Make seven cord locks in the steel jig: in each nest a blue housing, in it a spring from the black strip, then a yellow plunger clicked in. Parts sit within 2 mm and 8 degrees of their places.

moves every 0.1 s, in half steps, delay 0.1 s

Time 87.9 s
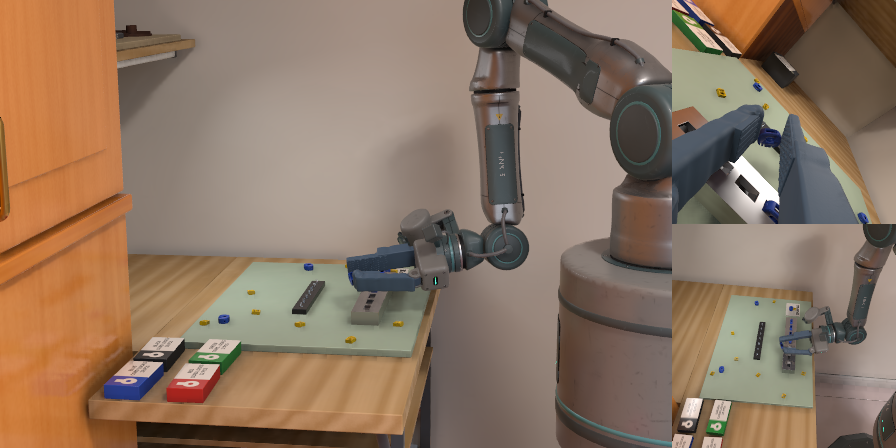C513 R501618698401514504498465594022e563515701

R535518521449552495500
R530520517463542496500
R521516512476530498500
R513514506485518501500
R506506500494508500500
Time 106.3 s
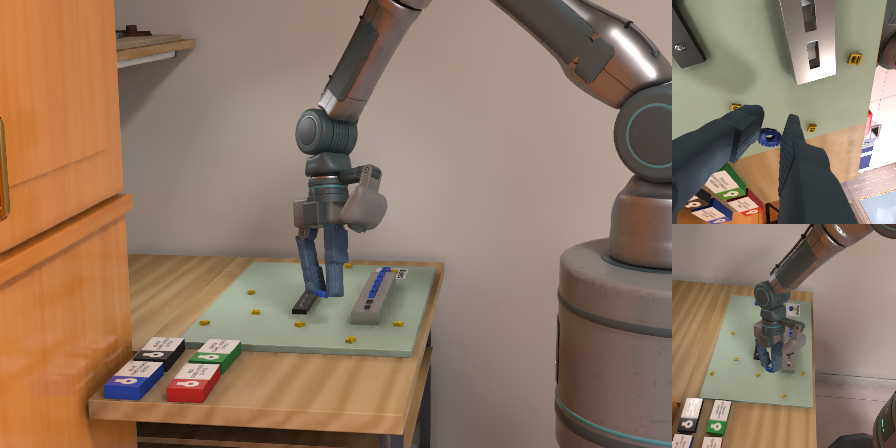C513 R493623670505596471581479445022e542487660

R490506491531418508500
R490506491528416507500
R488506491525416506500
R488508490523416505500
R488508490522416503500
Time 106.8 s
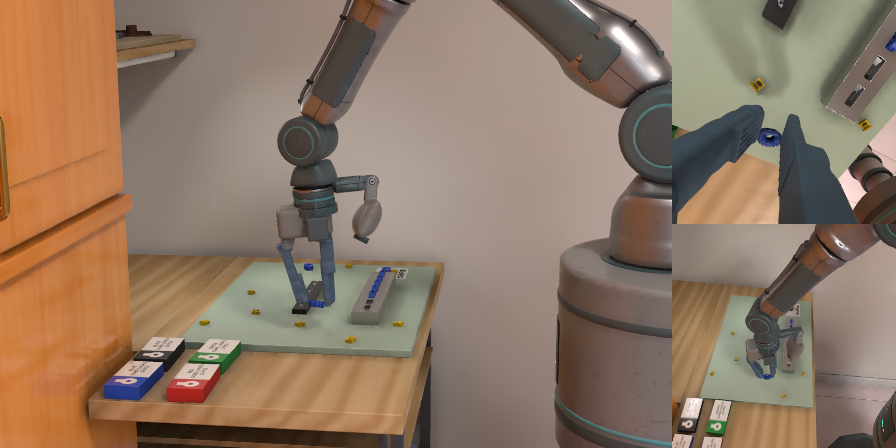C513 R489625668507600505597492523022e537483645

R488510490520414501500
R487510488517414500500
R485512488515414499500
R485514488515414499500
R488516490513422500500
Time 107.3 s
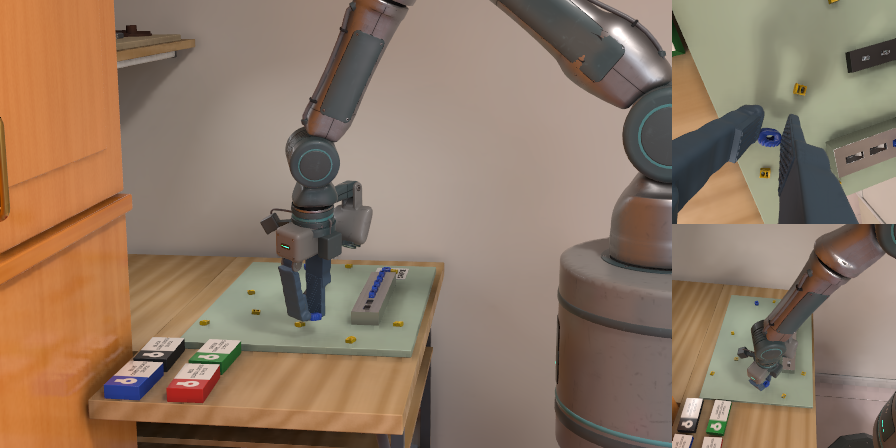C513 R486628665497598521558485580022e535483639

R490516489508436499500
R493514492504454499500
R496512495504468499500
R499510498502484499500
R502510499
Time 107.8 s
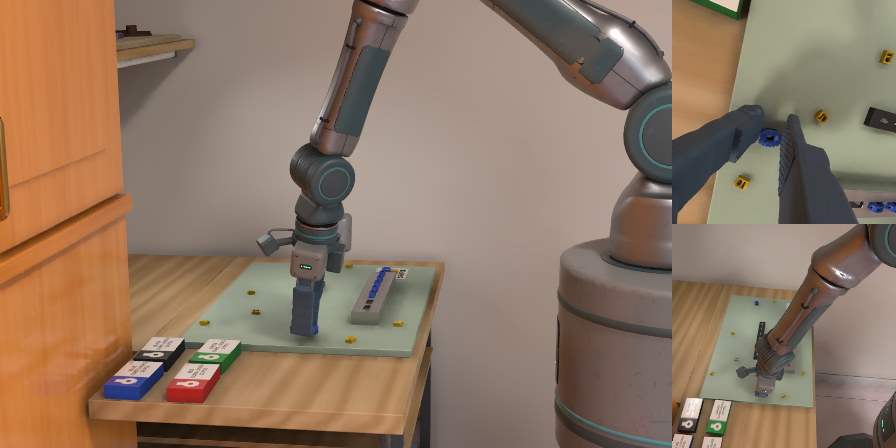C513 R483633663488597523515479597022e533485637

R503506501
R502502499500500500507
hold
hold
hold
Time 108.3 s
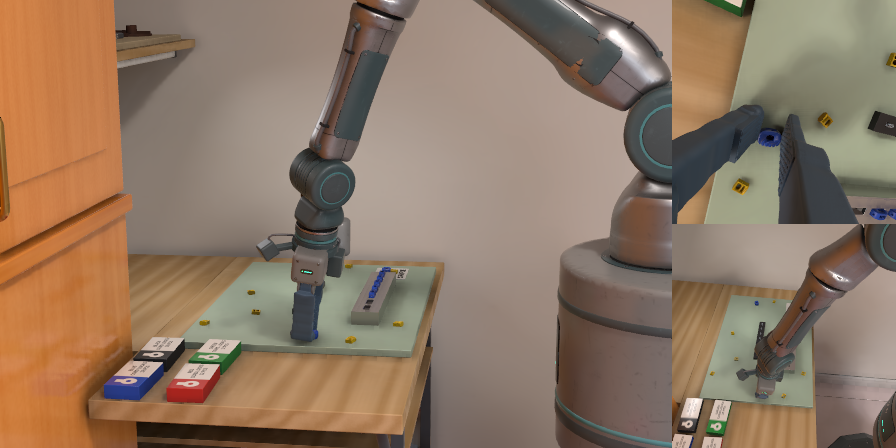C513 R483634663488597523514479597027e532487638

hold
R503496501
R503492503
R503486501
R502480499
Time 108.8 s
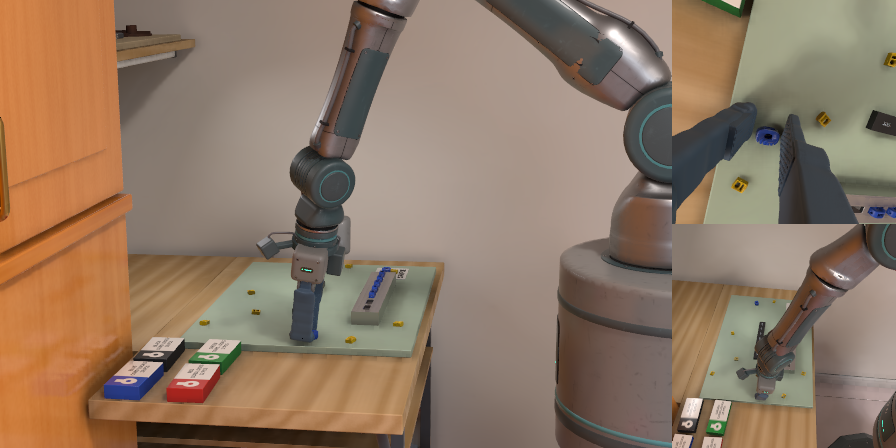C513 R483633663488597523514479597029e533486638

R502476499
R503476501
R503484501
hold
hold
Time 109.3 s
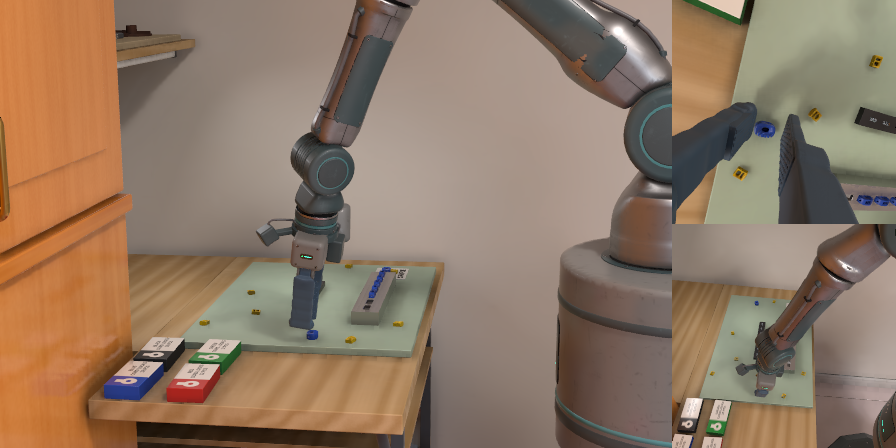C513 R483629663488597523515479597029e535483637

R503500501499502496500
R504502501498504490500
R502506499496506482500
R503508497494506477500
R501506497493506481500
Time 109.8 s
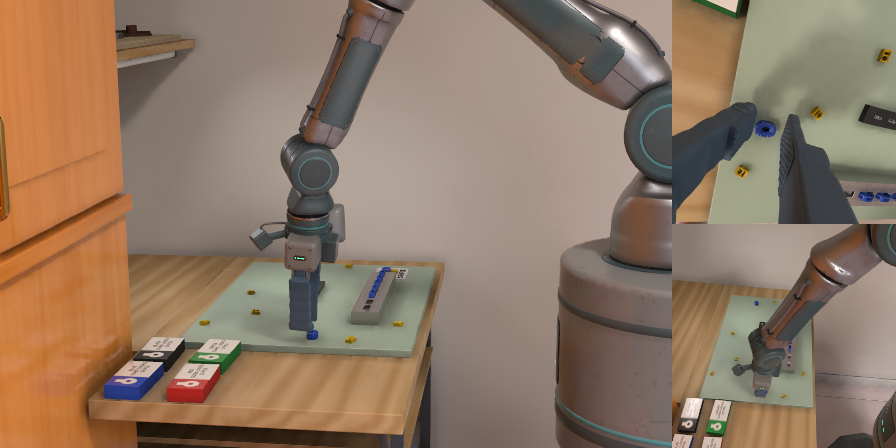C513 R483630663498598521516480597029e534485637

R504504499496504489500
R504500499498502494500
hold
hold
hold
R501508502500496500500
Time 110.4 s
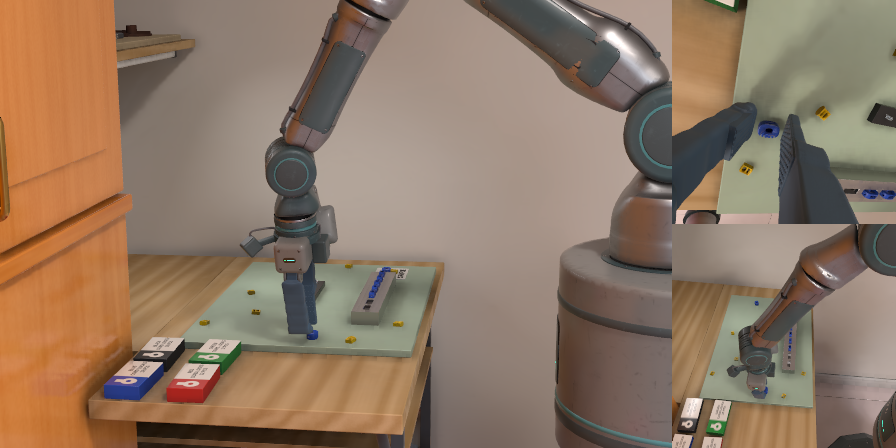C513 R483631663506598518516481597029e531488638

R501516504500494500500
R501518502
R502512499
R502506499
R503504501
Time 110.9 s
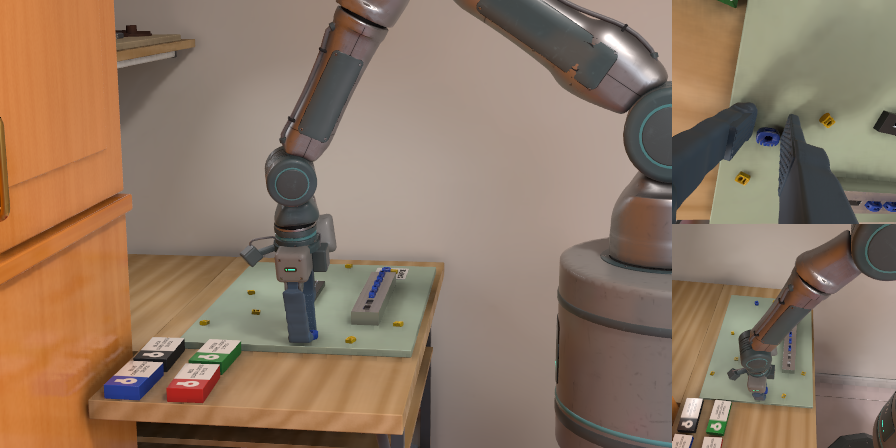C513 R483635663506598518514481597029e529491639

hold
hold
R503504501502500499490
hold
hold
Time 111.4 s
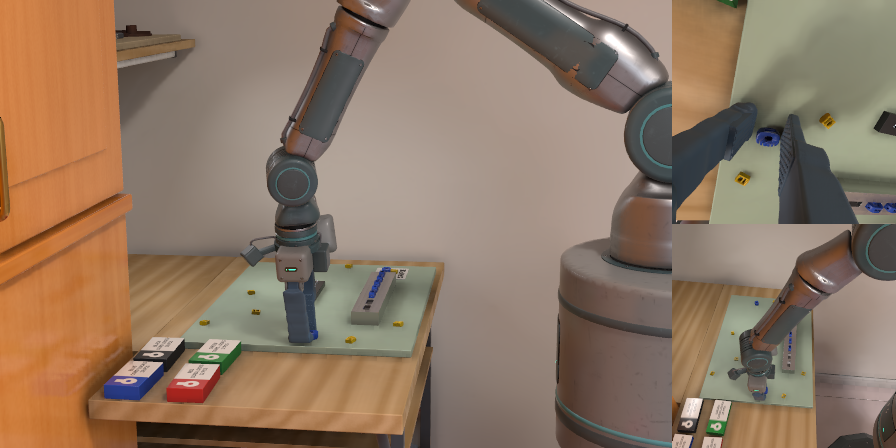C513 R483635663505598518514482597029e529491639

hold
R503500501
hold
R503498501
R503496501
R503488501
R502478499
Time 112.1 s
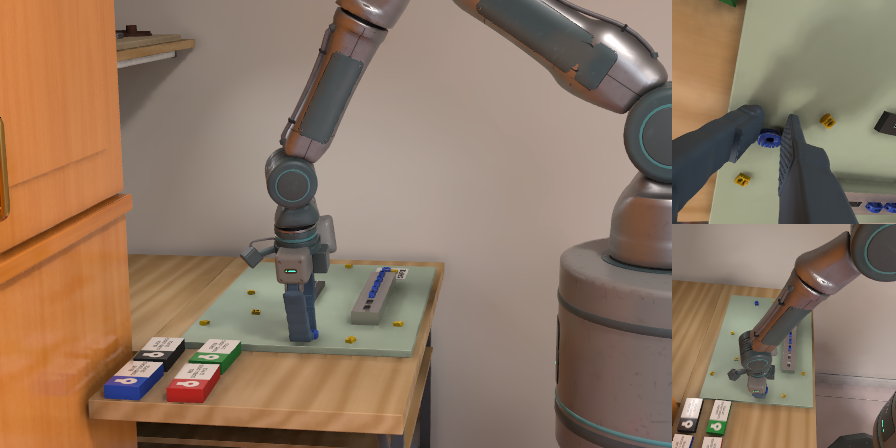C513 R483635663506598518514481597022e529491639

R504474499
R504476499
R502482499
hold
hold
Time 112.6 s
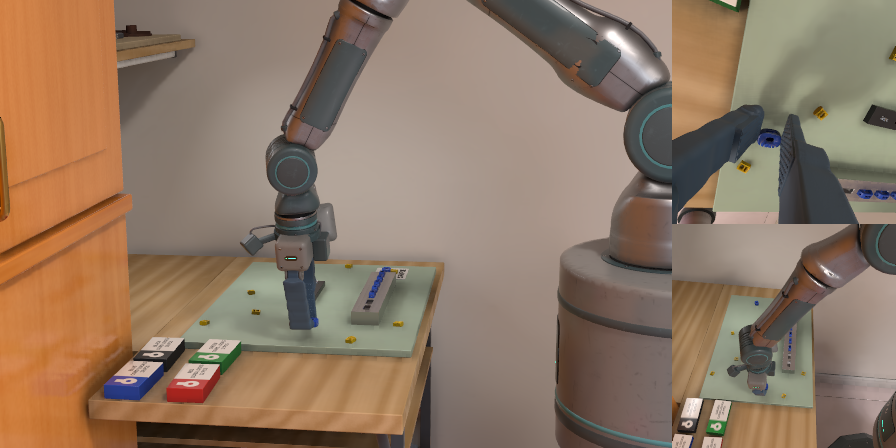C513 R483630663506598518514481597022e531488638

R503498501
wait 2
R505490502496518501500
R508484504494538502500
R511480507491558503500
R513480508488572502500
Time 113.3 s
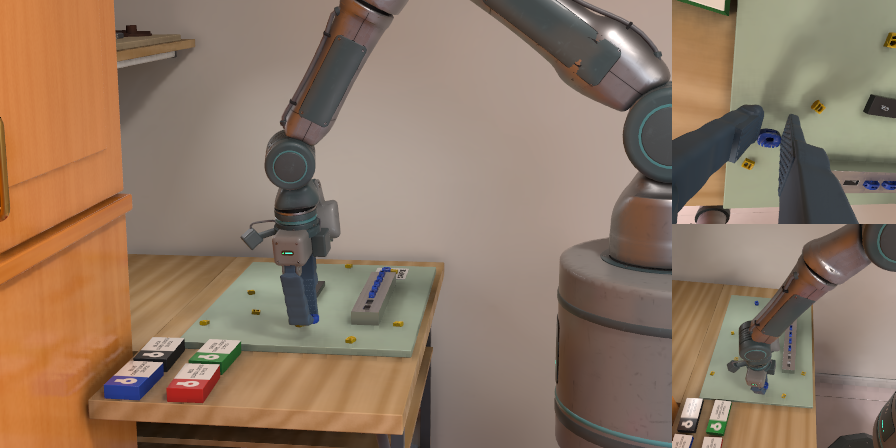C513 R484628663508599514532484593022e533487640

R516482509484582502500
R516484509483584500500
R516486509480586497500
R515486507479586495500
R513488508476584494500
